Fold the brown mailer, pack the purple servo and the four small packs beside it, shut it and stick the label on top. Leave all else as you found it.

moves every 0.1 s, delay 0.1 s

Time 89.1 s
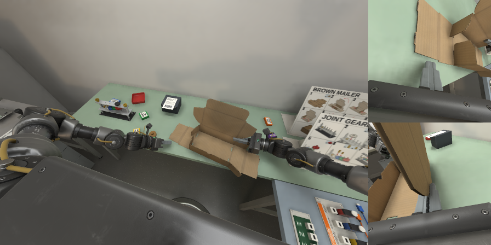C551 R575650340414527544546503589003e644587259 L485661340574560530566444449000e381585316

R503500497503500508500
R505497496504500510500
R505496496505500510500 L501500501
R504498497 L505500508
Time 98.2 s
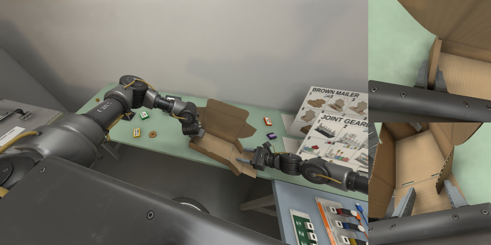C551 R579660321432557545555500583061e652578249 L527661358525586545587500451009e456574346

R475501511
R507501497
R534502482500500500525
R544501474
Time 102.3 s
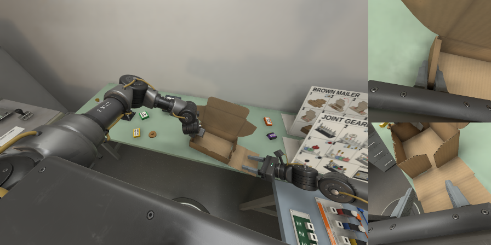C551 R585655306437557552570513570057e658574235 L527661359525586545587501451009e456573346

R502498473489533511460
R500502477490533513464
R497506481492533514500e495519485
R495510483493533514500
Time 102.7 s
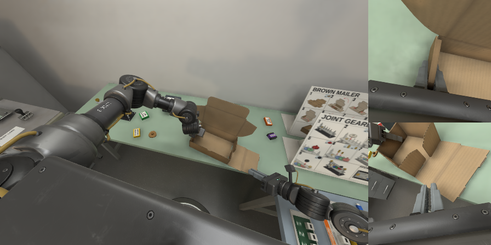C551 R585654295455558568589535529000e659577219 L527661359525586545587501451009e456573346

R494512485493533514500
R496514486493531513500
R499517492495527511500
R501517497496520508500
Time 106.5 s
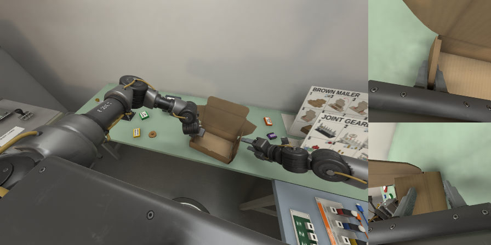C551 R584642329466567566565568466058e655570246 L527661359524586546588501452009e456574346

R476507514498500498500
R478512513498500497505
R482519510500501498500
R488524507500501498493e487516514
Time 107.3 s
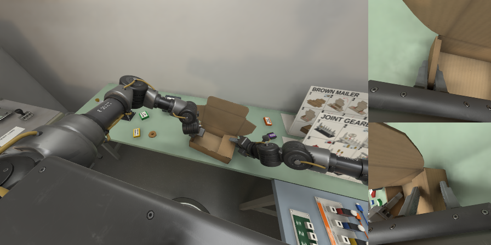C551 R574652335476572565572558461043e645576264 L526661360524586546588501452009e455574346

R497517501492501479500
R495516502490501475490e449486561
R497518502488501470493e424479574
R496517504487500469490e411485568
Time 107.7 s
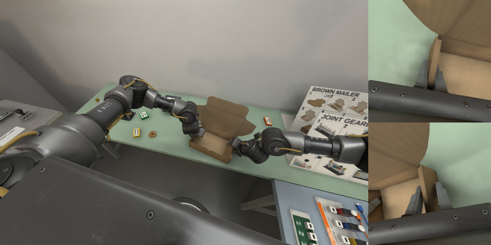C551 R574657334504582557585528455027e633572281 L526661360524586546588501452009e455574346

R500511504491501478471
R502506504496501491500
R504505503
R505505503
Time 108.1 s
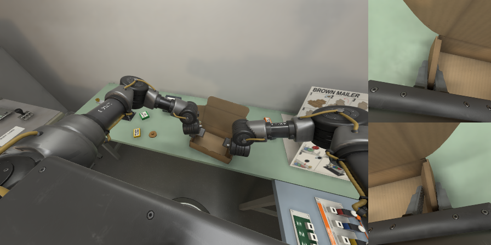C551 R575660335524584549588502453024e610568299 L526661360523586546588501453009e456574346

R504504503 L503510500
R504503504
R503502503
R501501504
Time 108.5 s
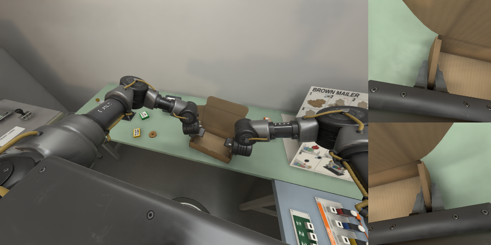C551 R576660334524585548588501453009e611567298 L526661360523585546589501454009e456574346

hold
hold
R501508505501500499508
R502516507500499499500
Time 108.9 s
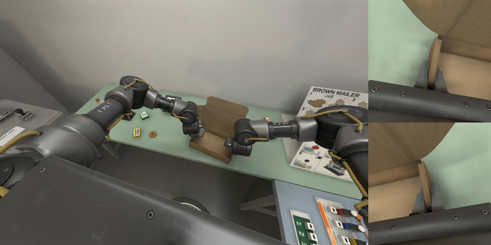C551 R576660334525584547588500453009e611567298 L526661360523585546589501454009e456574346

R502524508500499498500
R503528509500499498500
R503527509502499498508
R503524511 L504510500
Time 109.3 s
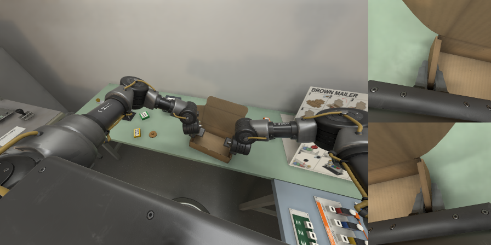C551 R576662335523587544589499455010e612569299 L526662361523585547589501454009e457575347

hold
R502504505499500500500 L502504505499500500500
hold
R501504505
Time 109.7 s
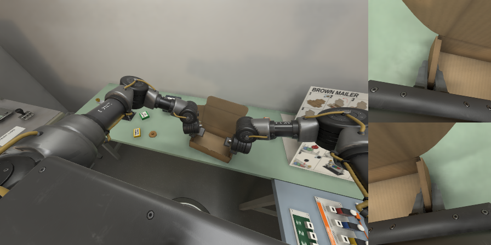C551 R576662335522588541589499455010e613568298 L526661361523586546589501454009e457574347

L500504500
R500504500502500499500 L500504500
R501504501504500498500 L501504500
R503505503508500496500
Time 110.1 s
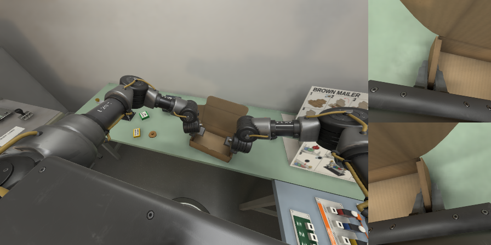C551 R576662334522589541589499455010e613568297 L526661360522586545589501454009e456574345

R504506504511500495500
hold
hold
R503510501506500497500
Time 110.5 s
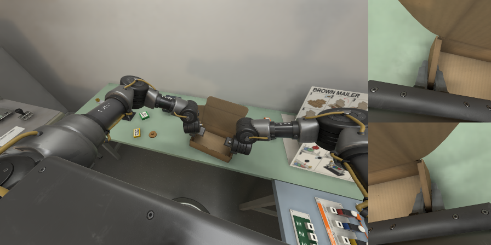C551 R577661335523586545589500455010e613568297 L526661360522586545589501454009e457574346

hold
R503510501 L501504500
R503509501506500497490 L501503500
R503502501 L501496500
R503492501 L501486500
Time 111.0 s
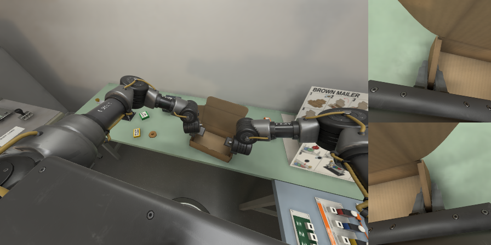C551 R577661335523586546589500455010e613568297 L526661360522586545589501454009e457574346

R503482501 L501476500
R502476500e494479506 L500474498
R501482500e493479507 L499481498
hold
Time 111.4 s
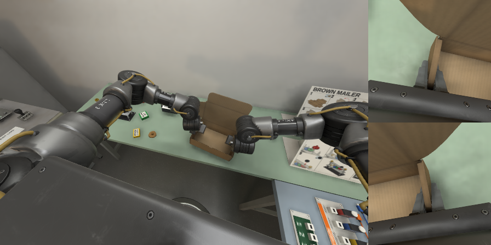C551 R577654335524584549589501455009e612564297 L526652360523585548589502455009e456569346

L499499500
hold
hold
B503500500
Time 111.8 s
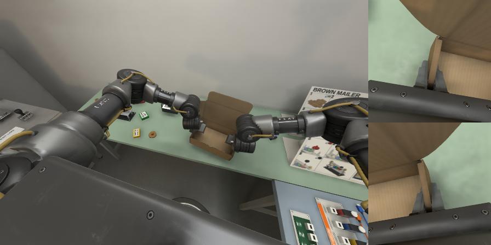C552 R576653335524584549589501455009e611561298 L526652360523585548589502454009e456568346

B512500503
B527500508
B542501515
B552501519
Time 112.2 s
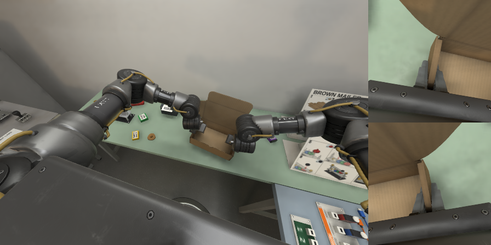C551 R577653336524583550589501455009e611561297 L526651361523584548589502454009e457568346

B556501518
B554501517
B545501515
B531501510
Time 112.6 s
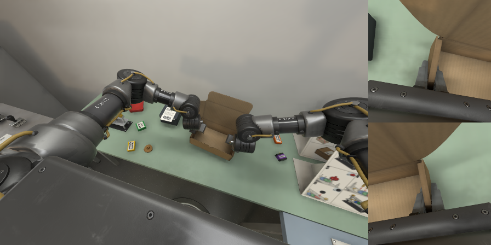C552 R576654335524584549589501455009e611561297 L526652360523585548589502454009e456568345

B516501505
hold
hold
hold
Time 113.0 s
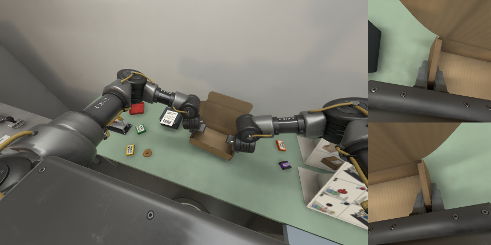C552 R577653335524584549589501455009e611561298 L526652360523585548589502454009e456568346

hold
hold
hold
hold
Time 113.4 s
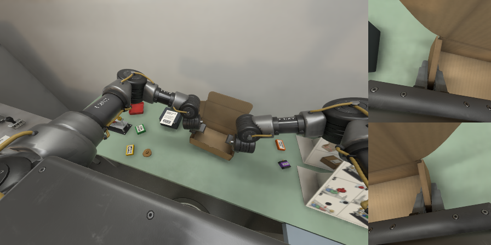C552 R576654335524584549589501455009e611561297 L526652360523585548589502454009e456568346

R491499515500498500500 L490499511500498500500 B500500500
R484500532500496500500 L480500524500496500500
R478500541500495500500 L474500532500495500500
R479502538500496500500 L476503530500495500500
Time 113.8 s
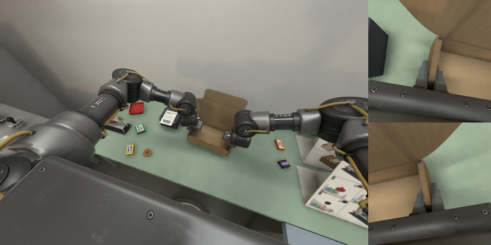C551 R572654343522584550591501458009e609561299 L521652367521585549591502458009e452568347

R487513524 L484513518
R495525509501499500500 L494524506
R501525500 L500524499
R501517499 L501516499
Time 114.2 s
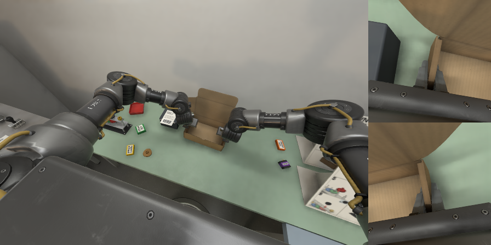C551 R568658352520584550592501461009e604566301 L516657373519585549592502461009e447570347

R501510499 L501507500
hold
hold
L501502500
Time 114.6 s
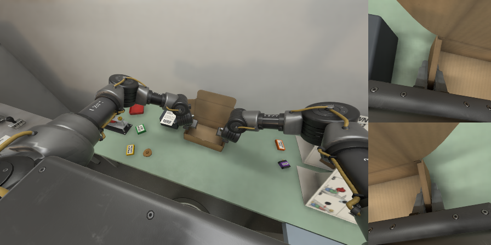C551 R568661352520585548592501461009e604567301 L516661373519586548592501461009e447573346

hold
R501506499504500499526 L501501500503500500526
R501505499 L501500500
R501503499 L501498500
R500501500 L501496500
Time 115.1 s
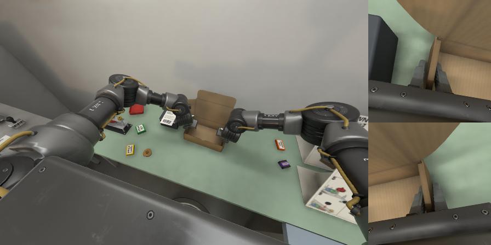C551 R568661352520585548592501461016e604567301 L516661373519586548592501461020e447573346

R498488495e499491502 L498485496
R495467486e499475504 L495465487
R496452480501503501529 L489452482500499500540e493468506
R502453477499509504500e505461501 L481450481499496500540e492464506
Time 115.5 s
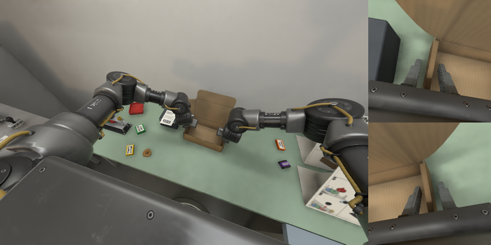C552 R567656349520584550592501462035e603563301 L515654370519585549592502461035e445569346

R516468477496519509500e511462497 L467459484497491500540e487458505
R532486478492531514500e521468491 L450470489495484500540e480450502
R544498478489540517500e532482484 L435481493494479500531e474449499
R548504478489545516500e536496481 L429489494494477500500e465461495
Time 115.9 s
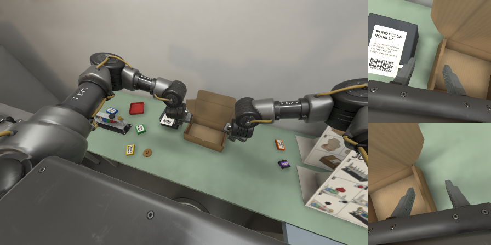C552 R573643340521589541579509440064e609549300 L502638364514586548596500472065e440553349

R550506477489548514500e530497482 L425498493494475500500e458482493
R548503478489549510500e522493486 L427502494494475500500e455494491
R549504478488550506500e517498488 L425512493495475500500e452503489
R548505477487549502500e512498492 L427518494496476500500
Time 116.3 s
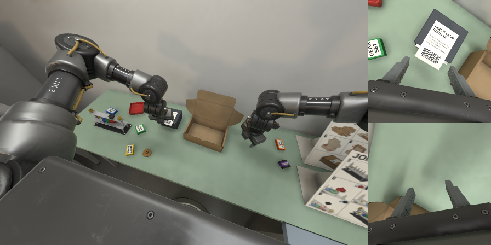C551 R592644331520597513523508403064e621546293 L473635362500590544600498505082e423542346

R550505477487549499500e507497495 L429523494497476501500
R550504478488549496500e501498499 L430527494497476501500
R549504478488549492500e496504503 L444523494498481501500
R548502479487547488500e490510509 L471512497499490501500
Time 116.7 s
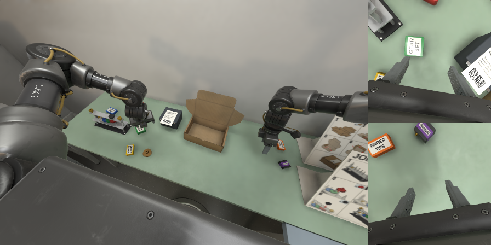C551 R612646322518597482455492411064e624545290 L445644359486592537593499538082e404547340

R549503477487546485500e481515513 L492504499
R550504477486545481500e471524519 L501500500
R540502483489535483500e470524517
R519501493495518490500
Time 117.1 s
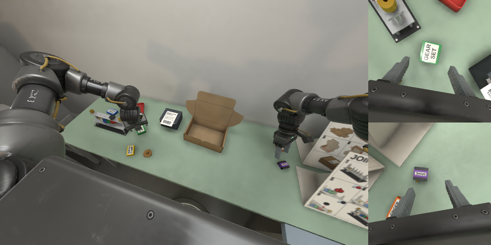C551 R632649312514587453409494460064e618553295 L437649359482592535589500546082e399550338

hold
hold
hold
hold
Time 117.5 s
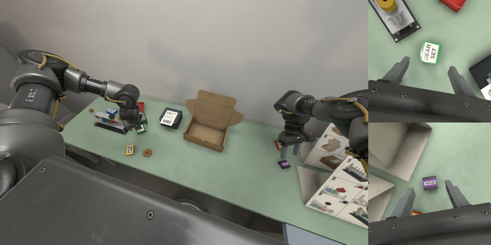C551 R637647311514584447403500475064e614555297 L437647359482592535589500546082e400549338

hold
R500500499
hold
hold
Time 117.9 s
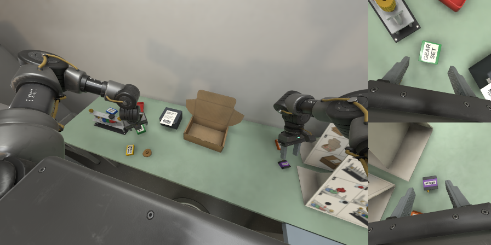C552 R637647310514584447403500475064e614555297 L437647359482592535589500546082e400549337

hold
hold
R503521494505503502494 L497521505500499500494
R504540490511506503500 L494540508
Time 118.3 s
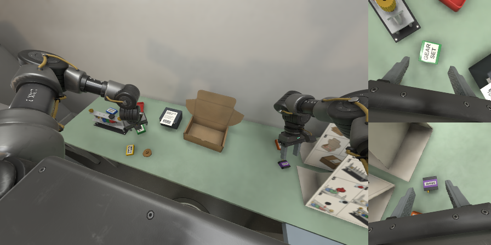C552 R637647310514584447403500475064e614555297 L437647359482592535589500546082e400549337

R504544491510506502500 L494544507
R502533497506503501500 L498532504500500500460
R500518499 L499519501500500500460
L499508500501500499460
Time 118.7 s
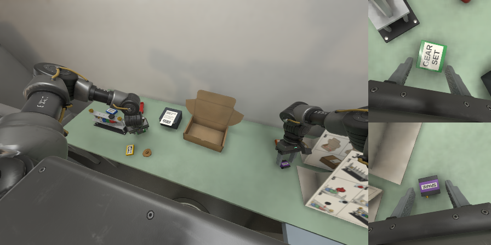C551 R638661308509589456402500481064e623561290 L435661361481592534588501547069e400559337

R500500500500500500460 L499503499500501500490
R500500500500500500460 L499503499500501500490
R500500501500500500460 L499503500499500500490
R500500501500500500490
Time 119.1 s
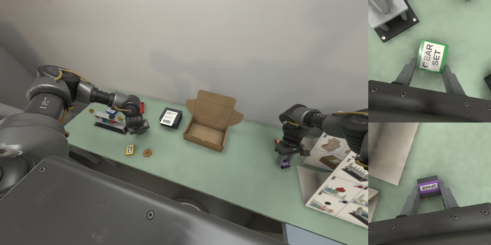C551 R639664307509590457402500481040e623563290 L436663362481592535589500546054e400560338

R500500501500500500490
R499500500500500500490
hold
L499502500
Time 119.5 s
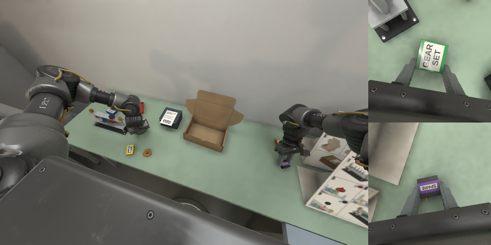C551 R639664308509590457402500481039e623563290 L435663362481592535589500546054e400560338

R500494501 L499497500
R500486501 L499489500
R500469500 L500471500e497479500
R500454499 L502455499e496470500
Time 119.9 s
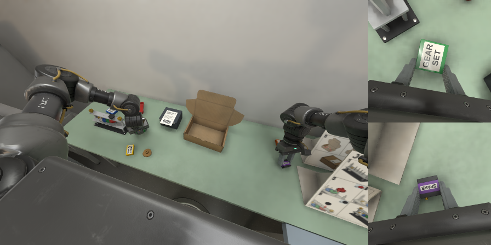C552 R639662307509590457402500481039e624560290 L435662361482592534589500546054e399559337

R501445499 L509451499500502500500e501468502
R500448499 L518459500500505500500
R500467499 L535473502499510500500
R500486501 L552484503499514500500
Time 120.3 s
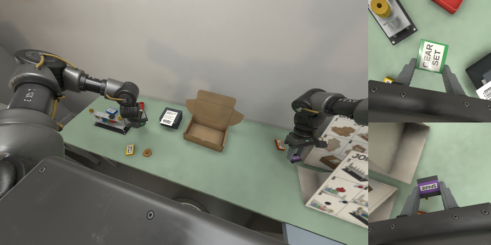C551 R639644308509590458402501481039e629545287 L438646362483592535590500544054e400548338

L564494503498518500500
L572498502498519500500e555498519
R500501499 L574500502499520500500e557499516
L574500501500521499500e555500512
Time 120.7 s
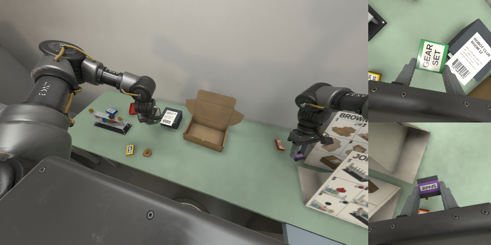C552 R639638307508590457402500481039e629543286 L459640362490593536597501525054e417545344

Re498497501 L573500502500521499500e552502508
L574500502501521499500e552503505
L574500502501520499500e551504502
L573500502502520499500e549505499
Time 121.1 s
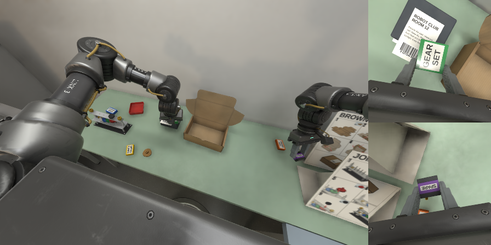C552 R639638307509590457402500481039e629542286 L493640363502593537600500492054e440545348

L575499502502521499500e551505497
L568500501502519499500e544504494
L545499501501512499500
L516500500501505499500
